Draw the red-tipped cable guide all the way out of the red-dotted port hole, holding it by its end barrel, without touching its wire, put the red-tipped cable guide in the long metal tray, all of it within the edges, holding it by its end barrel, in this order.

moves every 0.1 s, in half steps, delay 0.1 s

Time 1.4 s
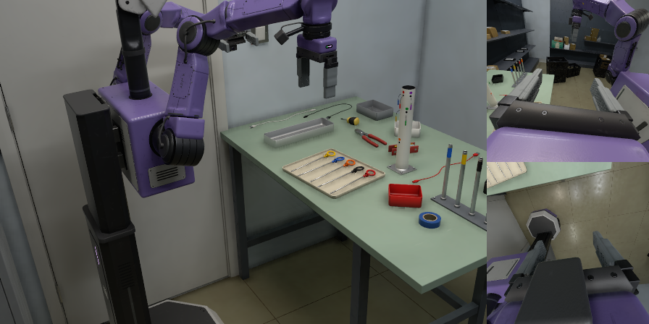C527 R536605543500600500542500409094e466575581 L498604667535507406406505465094e424574661

B500500413
B500500411
L500500498 B500500410
B500500409
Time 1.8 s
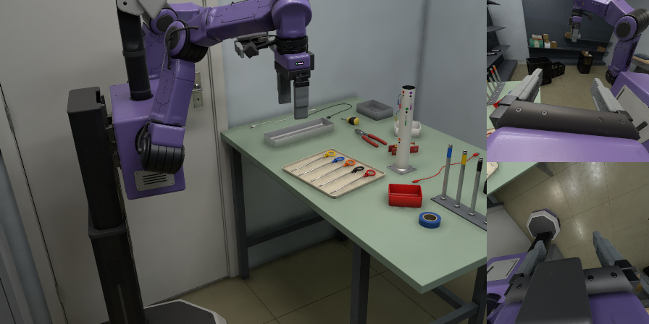C527 R516605514500600500519500402094e457575568 L510604643511507401401505489094e437574655

B500500409
B500500409
B500500411
B500500414
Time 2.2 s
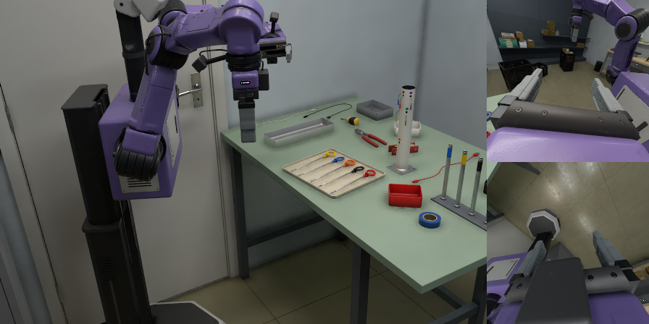C527 R489605489500600500494500400094e446575556 L516604616486507401401505514094e448574646

B500500418
B500500422
B500500427
L500498502 B500500433
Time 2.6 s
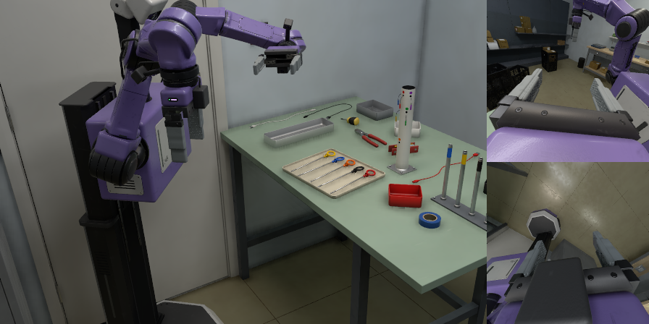C527 R461605474500600500472500404094e434575549 L515604591464507407407505536094e455574636

B500500439
B500500446
B500500453
B500500461
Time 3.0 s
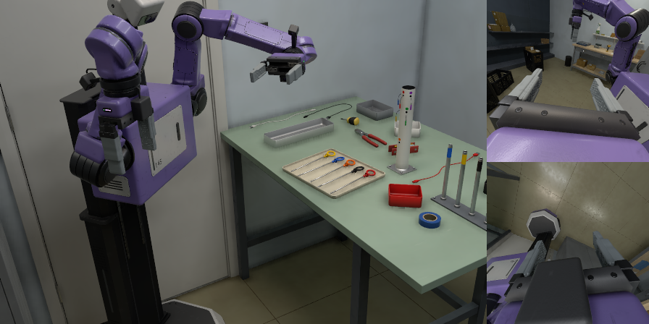C527 R438605467500600500456500410094e425575546 L511603574450507414414505551094e459574628

R502500502 L502500504 B500500469
B500500477
R504500502 B500500486
B501500494
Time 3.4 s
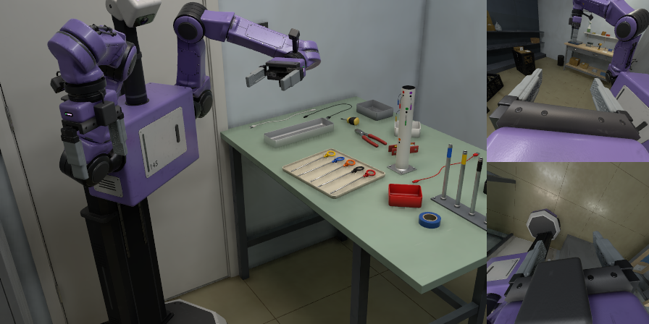C527 R427605465500600500449500414094e421575545 L508603566443507418418505558094e461574625

R504498500 B508500499
B520500500
L504502498 B535500501
B547500501
